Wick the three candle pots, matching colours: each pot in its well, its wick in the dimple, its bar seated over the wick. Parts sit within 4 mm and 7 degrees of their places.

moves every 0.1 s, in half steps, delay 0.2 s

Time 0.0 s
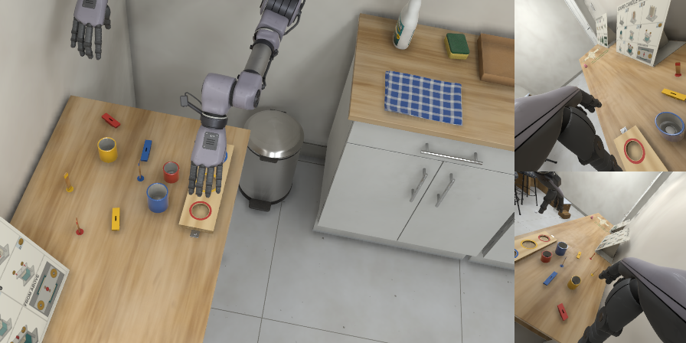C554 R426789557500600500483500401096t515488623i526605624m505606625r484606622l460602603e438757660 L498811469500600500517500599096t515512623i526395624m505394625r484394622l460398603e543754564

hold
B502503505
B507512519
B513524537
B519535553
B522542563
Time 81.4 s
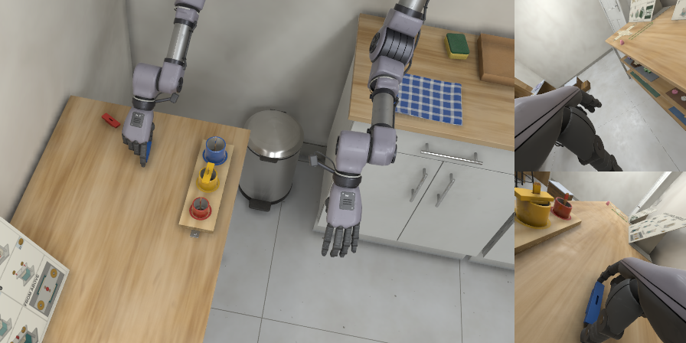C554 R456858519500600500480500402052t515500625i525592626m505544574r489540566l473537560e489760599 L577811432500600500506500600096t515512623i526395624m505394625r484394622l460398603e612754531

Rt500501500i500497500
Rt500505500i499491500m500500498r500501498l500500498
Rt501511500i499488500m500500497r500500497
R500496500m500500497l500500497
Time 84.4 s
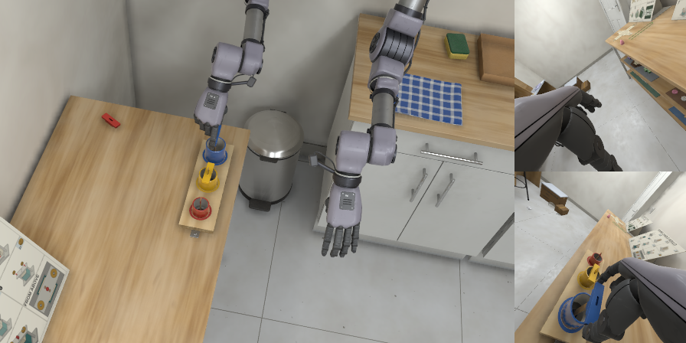C554 R506833518498600500469500405047t514504624i524587626m505545563r488543556l472540550e531761616 L577811432500600500506500600096t515512623i526395624m505394625r484394622l460398603e612754531

R500528500
R502528501500498500500
R500526502500496500500
R500520500
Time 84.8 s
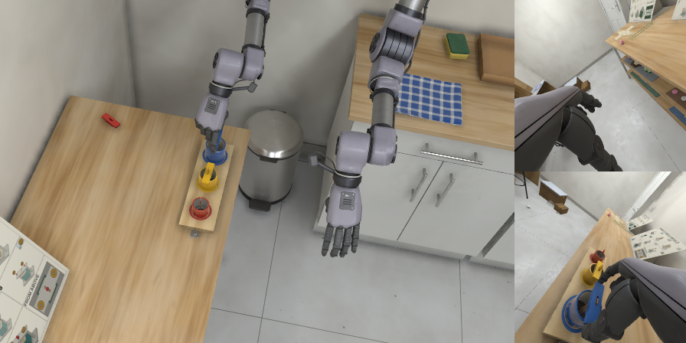C554 R506838518498600500469500405047t516504624i524587626m505545563r488543556l472540550e532762615 L577811432500600500506500600096t515512623i526395624m505394625r484394622l460398603e612754531

R500512498
hold
R500502500
Rt501512500
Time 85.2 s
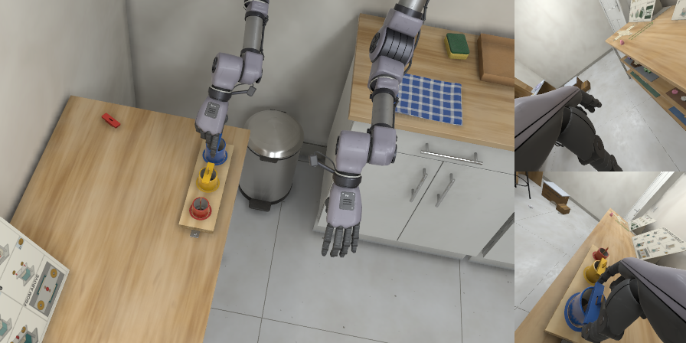C554 R506841517498600500471500404047t516504624i524587626m505545563r488543556l472540550e531762613 L577811432500600500506500600096t515512623i526395624m505394625r484394622l460398603e612754531

hold
Rt500509501i499491500
Rt500503500i500497500
R500500502t501500500i500501500
R500498502t501500500
R500498500t500499500i500501500
R500498498t500499500
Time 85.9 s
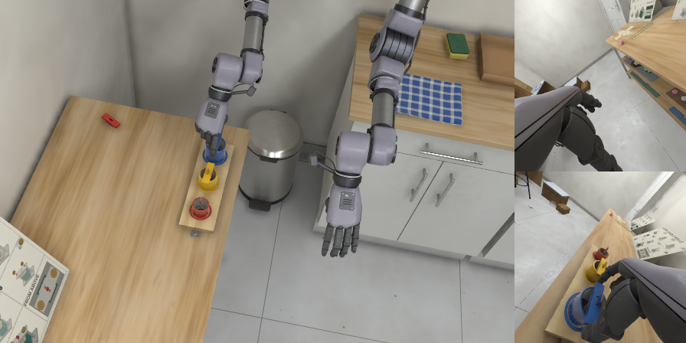C554 R506841518498600500471500404049t516503624i524589626m505545563r488543556l472540550e531762613 L576811432500600500506500600096t515512623i526395624m505394625r484394622l460398603e612754531

R500496498t500497500i500503500
Rt500494500i501507500m500499503r500499503l500499503
R500496500m500500506r500498506l500499504
R502488500m500500506r500497507l500499504
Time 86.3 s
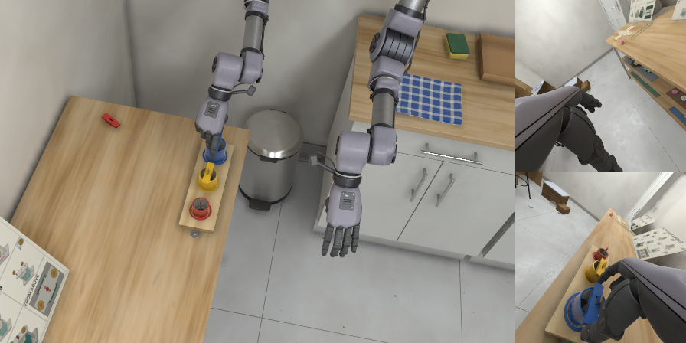C554 R506841518498600500471500404052t516501624i525591626m505545563r488543556l472540550e531762613 L577811432500600500506500600096t515512623i526395624m505394625r484394622l460398603e612754531

R500480500m500500506r500498506l500499505
R493476504500506500500m500499505r500499504l500499504
R479476509500514500500m500499504r500500503l500499504
R455484517500532500500
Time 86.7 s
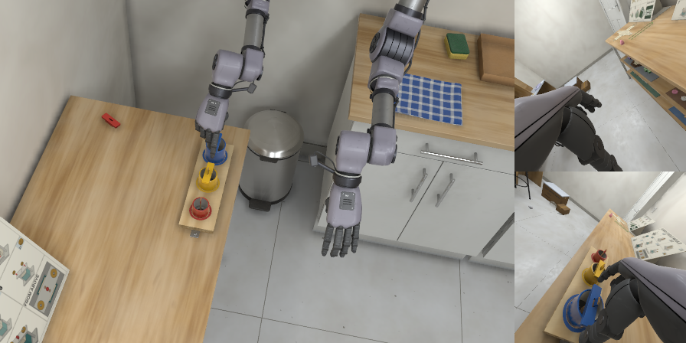C554 R506838518498600500470500404059t515496624i525596626m505544571r489540563l473538556e531762614 L577811432500600500506500600096t515512623i526395624m505394625r484394622l460398603e612754531

R428492527500550500500
R417498532500558500500
R415500532500560500500m500500501
R415500532500560502500
